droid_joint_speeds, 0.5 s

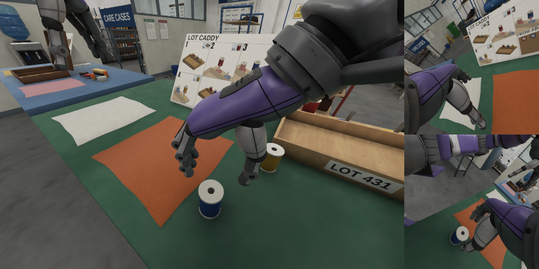R joints 141 41 -65 130 -71 72 -165, 358 -3 109, 0 0 -100, 17 99 0, 63, tips 15 8 125, 21 86 126, 4 86 125, -12 87 122. L joints 155 58 -67 102 87 -104 43, 521 258 228, 0 0 -100, -100 0 0, 96, tips 15 12 123, 21 -106 124, 4 -106 125, -13 -107 122. Torso joints 196. Base. Camera 235 7 268, 80 6 -60, 8 -100 0

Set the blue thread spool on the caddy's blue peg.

[-0.01, 0.00, -0.09, 0.04, -0.07, -0.07, 0.00, 0.34, 0.000, 0.000, 0.000, 0.000, 0.000, 0.000, 0.000, 0.000, 0.000, 0.000, 0.000, 0.000, 0.01, -0.01, 0.00, -0.01, 0.00, -0.01, 0.00, 0.00, 0.000, 0.000, 0.000, 0.000, 0.000, 0.000, 0.000, 0.000, 0.000, 0.000, 0.000, 0.000, -0.003, 0.000, 0.000, 0.000]
